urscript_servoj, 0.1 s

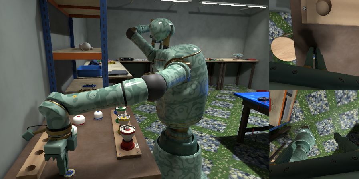R joints 143 19 45 112 1 124 30, 91 -520 337, 0 1 -100, -68 -73 -1, 110. L joints 105 63 -103 58 125 -95 21, 558 565 18, 0 0 -100, -3 -100 0, 6. Torso joints 204. Base. Camera 357 1023 411, -4 -96 -27, -100 4 2
servoj([2.5043, 0.3276, 0.7838, 1.9519, 0.0206, 2.1585, 0.5314]) # right
rq_move(0) # right
servoj([1.8324, 1.0954, -1.7988, 1.0043, 2.1882, -1.6561, 0.3687]) # left
rq_move(240) # left
set_torso([0.204])
set_base([0.000, 0.000, 0.0000])

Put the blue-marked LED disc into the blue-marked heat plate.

servoj([1.8344, 1.0974, -1.7993, 1.0103, 2.1875, -1.6575, 0.3735]) # left
set_base([0.000, 0.000, 0.0003])
